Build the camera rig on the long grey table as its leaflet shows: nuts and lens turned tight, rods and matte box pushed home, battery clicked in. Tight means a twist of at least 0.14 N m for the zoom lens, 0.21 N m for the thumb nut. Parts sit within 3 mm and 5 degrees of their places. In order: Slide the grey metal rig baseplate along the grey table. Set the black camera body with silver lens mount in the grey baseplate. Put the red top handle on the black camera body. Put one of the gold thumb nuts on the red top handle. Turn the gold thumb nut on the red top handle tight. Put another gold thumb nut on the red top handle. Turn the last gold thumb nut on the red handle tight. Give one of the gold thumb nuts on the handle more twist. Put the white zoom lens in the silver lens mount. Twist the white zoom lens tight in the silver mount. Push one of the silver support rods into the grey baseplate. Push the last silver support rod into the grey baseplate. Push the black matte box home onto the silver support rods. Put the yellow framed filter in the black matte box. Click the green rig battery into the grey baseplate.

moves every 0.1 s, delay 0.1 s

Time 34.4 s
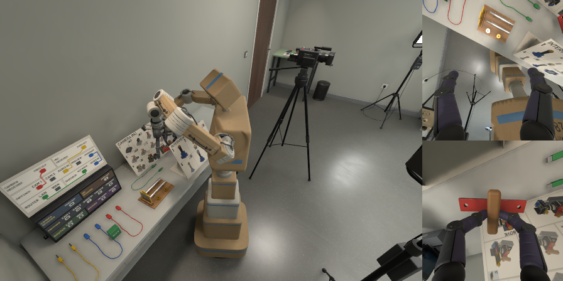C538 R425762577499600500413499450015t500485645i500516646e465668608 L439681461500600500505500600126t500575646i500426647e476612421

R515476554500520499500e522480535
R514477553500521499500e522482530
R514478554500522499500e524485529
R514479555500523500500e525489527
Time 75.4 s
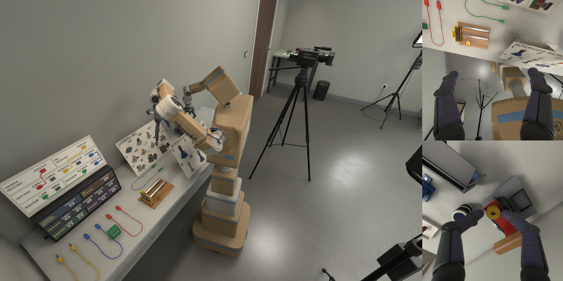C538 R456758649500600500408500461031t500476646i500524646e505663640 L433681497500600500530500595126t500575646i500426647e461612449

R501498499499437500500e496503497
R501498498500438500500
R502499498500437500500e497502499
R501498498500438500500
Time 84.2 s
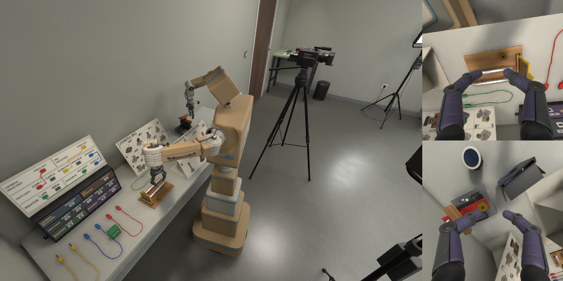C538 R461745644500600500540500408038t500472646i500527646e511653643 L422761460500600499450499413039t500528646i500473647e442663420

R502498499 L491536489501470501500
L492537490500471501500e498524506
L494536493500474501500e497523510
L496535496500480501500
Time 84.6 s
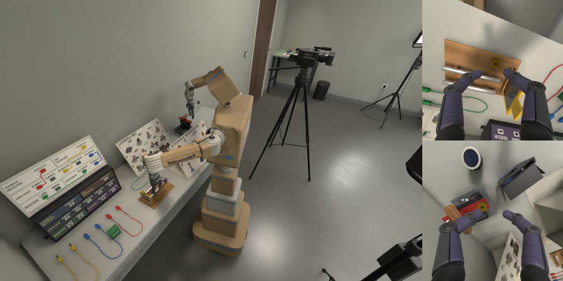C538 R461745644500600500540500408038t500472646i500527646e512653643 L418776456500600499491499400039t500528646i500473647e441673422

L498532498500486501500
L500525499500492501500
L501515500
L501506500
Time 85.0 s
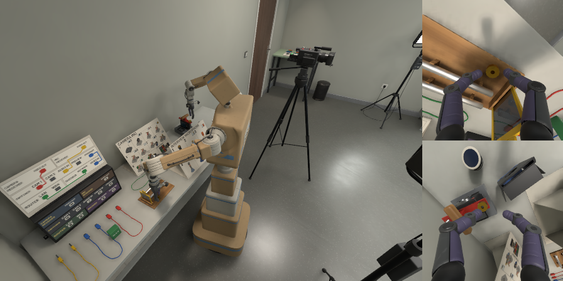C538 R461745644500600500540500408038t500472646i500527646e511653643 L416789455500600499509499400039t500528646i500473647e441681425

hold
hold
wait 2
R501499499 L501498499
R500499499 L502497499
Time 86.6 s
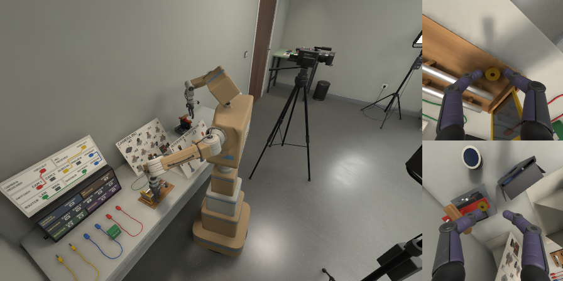C538 R461745644500600500540500408038t500472646i500527646e511653643 L416790455500600500508500400036t500526646i500474647e441681425

Lt500491500i500509500
Lt500493498i500511497
Lt500482491i500527487
Lt500471484i500541474
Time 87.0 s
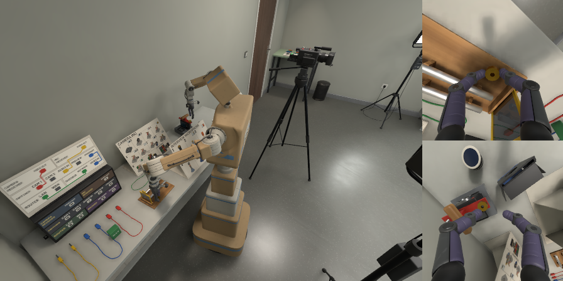C538 R461745644500600500540500408038t500472646i500527646e511653643 L416790455500600500508500400021t500518646i500481647e441681425

R500498498500498500500 L501497499t500469482i500545470
R497496493500492500500 L501493499500499500500t500468482i500546470
R493492485500482500500 L500486499500498500500
R487487475500470500500 L500476497500494500500
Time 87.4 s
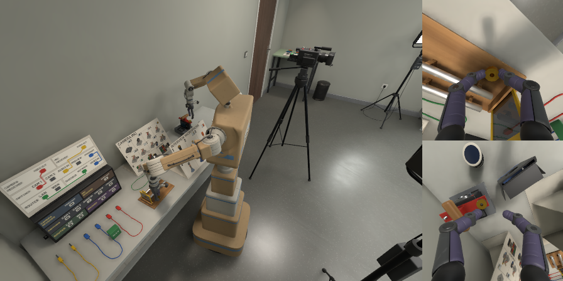C538 R459744641500600500551500414038t500472646i500527646e509652641 L416788455500600500510500400019t500517645i500482646e441680424

R482482467500460500500 L499465494500488500500
R480480463500455500500 L496457489500481500500
R478479461500453500500 L494452483500475500500e506473483
R478480461500452500500 L491450477500469499500
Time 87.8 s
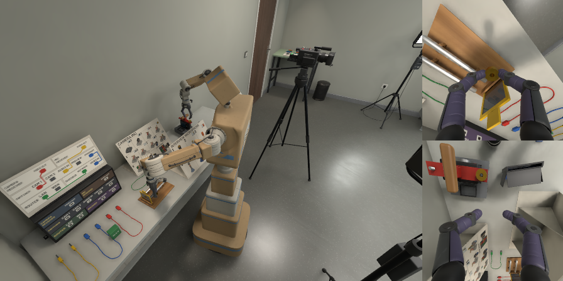C538 R450736627501600500591499458038t500472646i500527646e501646632 L414772451500600501533501406019t500517645i500482646e444671416

R478480462500452500500e478491469 L489452472500465499500
R480481464499454501500 L487456469500461499500
R483483468499460500500 L486459466499457499500
R488488477500471500500 L486461465499454499500e506483493
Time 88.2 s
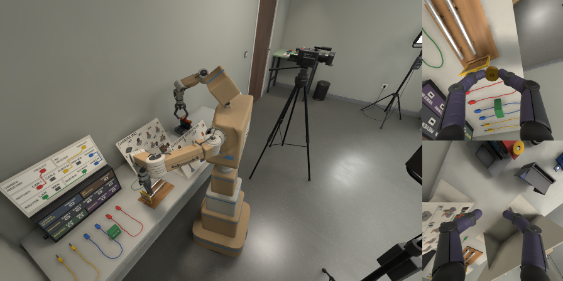C538 R441729612501600500598499521038t500472646i500527646e494641620 L409754439500600501577500436019t500517645i500482646e448663408

R493492486500482500500 L485462464499452500500e504478498
R498496495499492501500 L486463466499455500500e502478502
L488467472499461500500e500482505
L493475480499472500500e498488506
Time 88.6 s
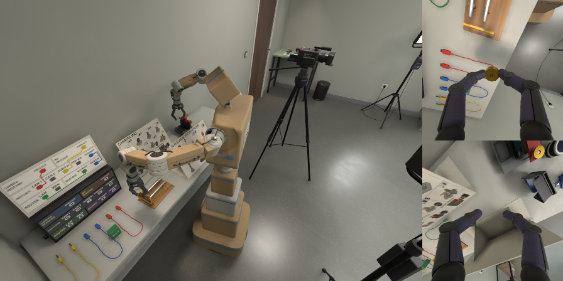C538 R439727608500600500593500537038t500472646i500527646e492640617 L402740424500600501600500495019t500517645i500482646e451655407

L496484488499482500500e496494507
L499493494e496498506
Le497498505
hold
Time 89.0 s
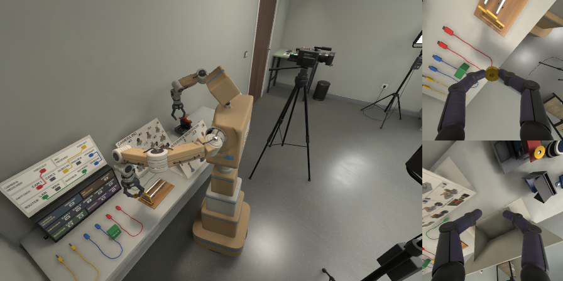C538 R439727608500600500593500537038t500472646i500527646e492640617 L401736421501600501599499511019t500517645i500482646e451653407

hold
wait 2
L502498501
R502499502
R503499502 L503498502
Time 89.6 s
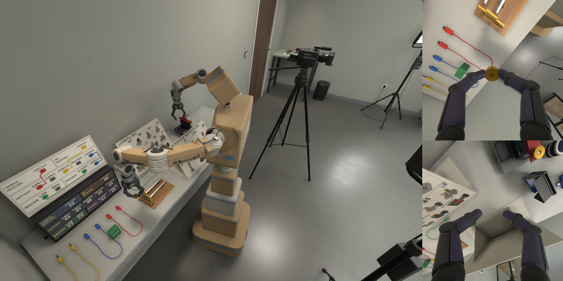C538 R439727608500600500593500537038t500472646i500527646e492640617 L401736421500600500599500511019t500517645i500482646e451653407

hold
hold
hold
B500499498
B498493489
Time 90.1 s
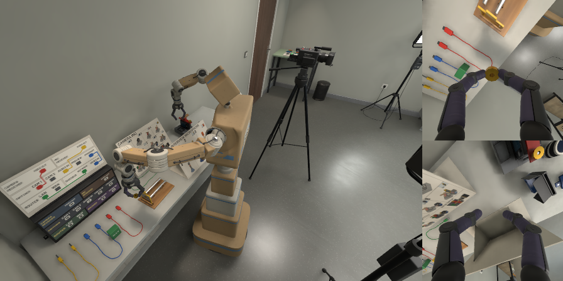C538 R439727609500600500593500537038t500472646i500527646e492640617 L401736421500600500599500510019t500517645i500482646e451653408

B496484475
R504500504500500500500 B494474461
B492466448
B490458436
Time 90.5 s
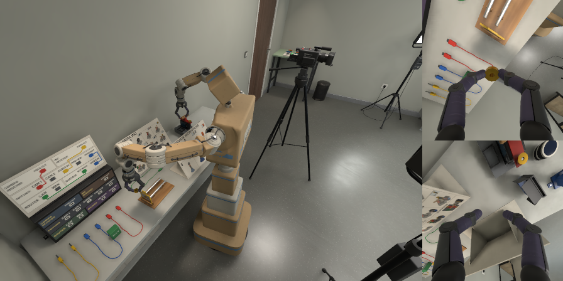C538 R451727623501600500596499529038t500472646i500527646e509640630 L397736439500600500600500502019t500517645i500482646e445652425

B489454429
B488451424
B487451423
B487451424
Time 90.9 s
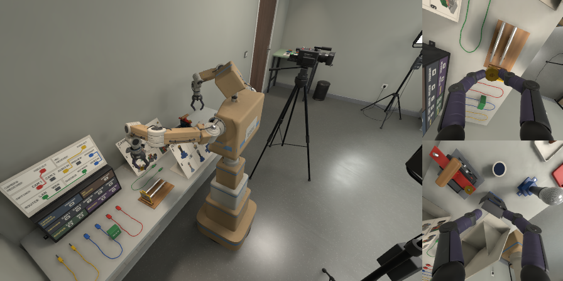C538 R486727654500600500600500509038t500472646i500527646e544640649 L396736486501600500598499482019t500517645i500482646e440653462

B488455430
B490460439
B492467450
B495477464
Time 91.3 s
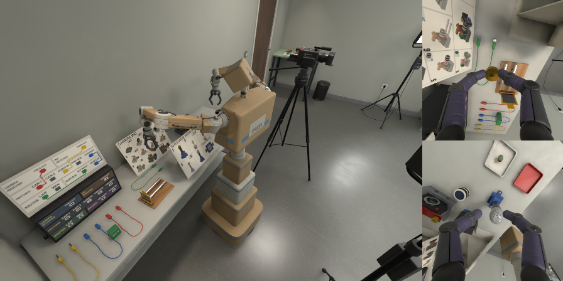C538 R524727676500600500599500490038t500472646i500527646e577640659 L404736528500600500593500463019t500517645i500482646e441653494

B497487479
B500493490
B504493487
B510487475
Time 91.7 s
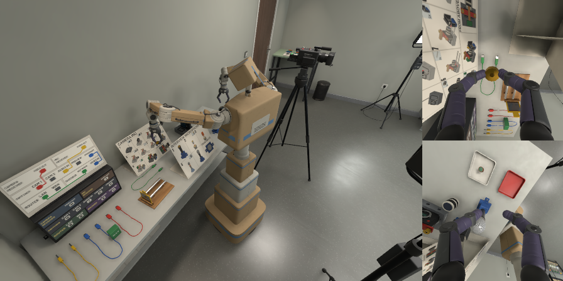C538 R535727681500600500599500484038t500472646i500527646e586640662 L407736540501600500591499458019t500517645i500482646e442653504

B515479461
B520471447
B523465437
B526460427
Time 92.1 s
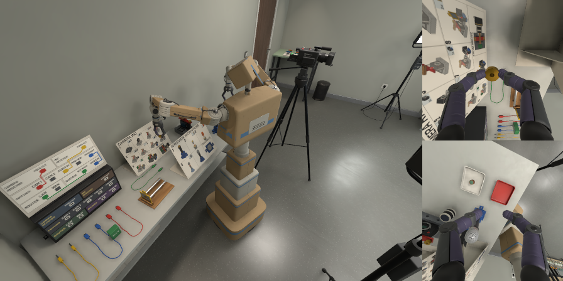C538 R555728696501600500596499472038t500472646i500527646e605640671 L409736572501600500585500447019t500517645i500482646e440652536

Lt500469483i500546469 B527458423
B528457422
B527458425
B525462430
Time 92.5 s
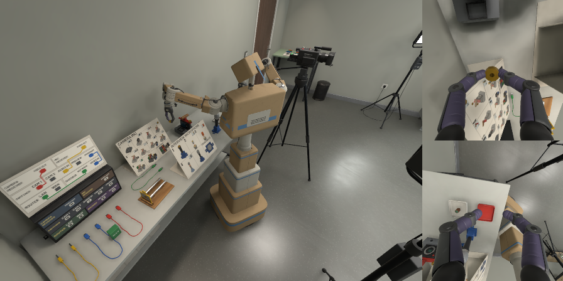C538 R592727715500600500588500452038t500472646i500527646e637640680 L424736625500600500572499430019t500517645i500482646e446653583

R501498497 B522466439
B518473451
B513480463
B508489479
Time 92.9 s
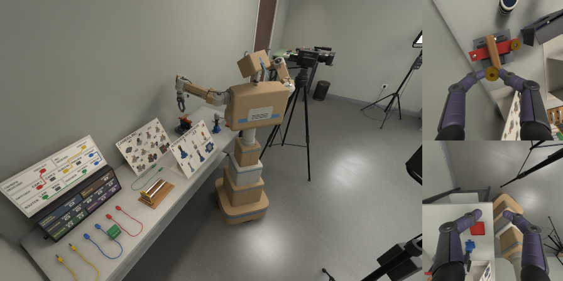C538 R623727724500600500579500438038t500472646i500527646e659639682 L442736662500600499559499420019t500517645i500482646e455653613

hold
hold
hold
hold
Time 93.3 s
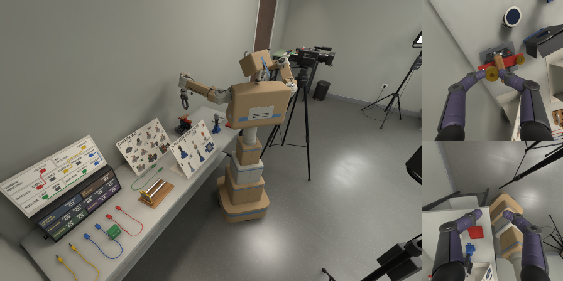C538 R627727724500600500577500436038t500472646i500527646e660640682 L445736667500600500557500418019t500517645i500482646e457653617

hold
hold
hold
hold
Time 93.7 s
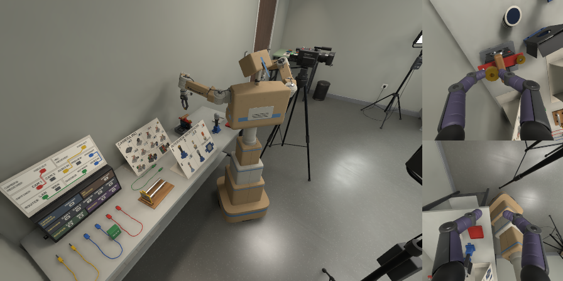C538 R627727725500600500577500436038t500472646i500527646e660640682 L445736667500600500557500418019t500517645i500482646e457653617

L496503499500495500500
L491509500500489500500
L482520501500480500500
L476528501500473501500
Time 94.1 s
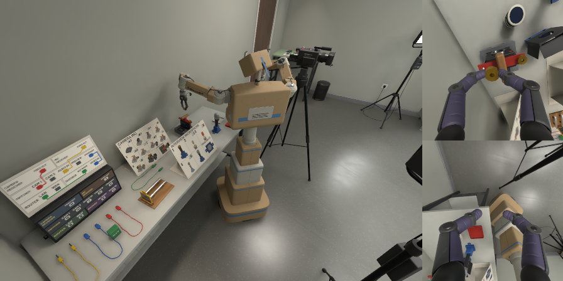C538 R627727724500600500577500436038t500472646i500527646e660640682 L442739668501600500565499424019t500517645i500482646e457655619

L475532500501470501500
L481530500501473501500
L489522499501481501500
L496514499500489501500
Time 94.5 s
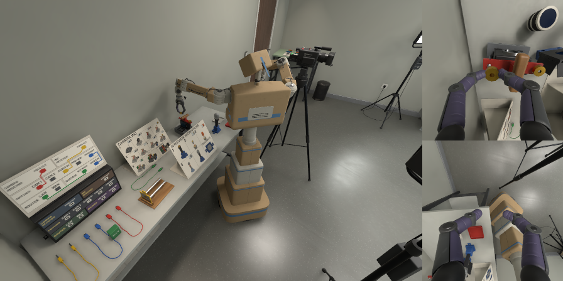C538 R627727725500600500577500436038t500472646i500527646e660640682 L432752668501600500589499455019t500517645i500482646e459665625

hold
L502500499
L502498499501500501500
L502498498
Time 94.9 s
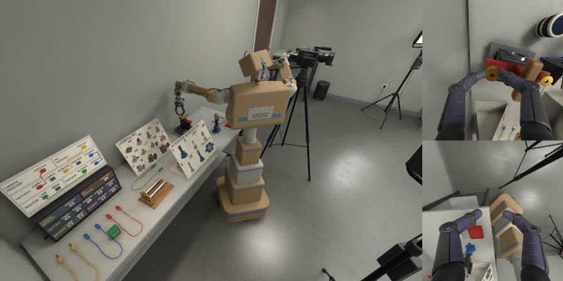C538 R627727725500600500577500436038t500472646i500527646e660640682 L431755669500600500592500460019t500517645i500482646e460666625

hold
hold
hold
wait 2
L503497499
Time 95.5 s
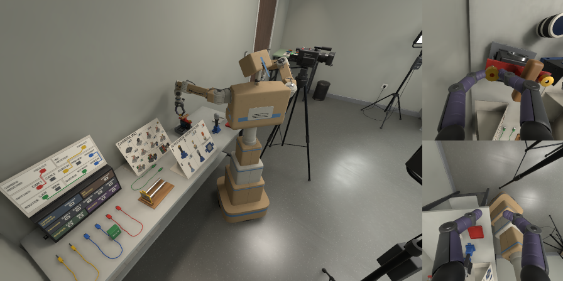C538 R627727725500600500577500436038t500472646i500527646e660640682 L431755668500600500592500460019t500517645i500482646e459666625

hold
hold
L502498498
hold
L502499498500496500500
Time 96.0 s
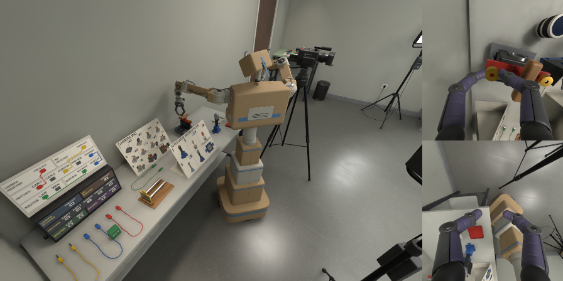C538 R627727725500600500577500436038t500472646i500527646e660640682 L432755669500600500592500460019t500517645i500482646e459666625

L502499498500488500500
L502500498500481500500
L502501498500478500500
L502503498500482500500
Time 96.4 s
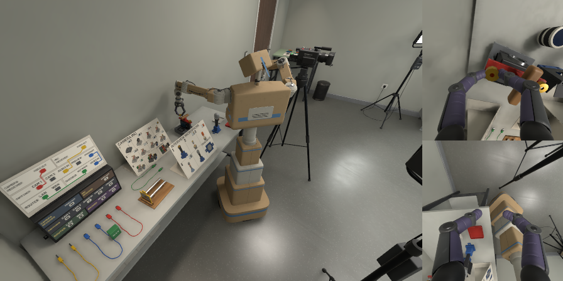C538 R627727725500600500577500436038t500472646i500527646e660640682 L431756669500600500598500482019t500517645i500482646e460667625

L502504498
L502505498
L502504498
L502503498500500500500
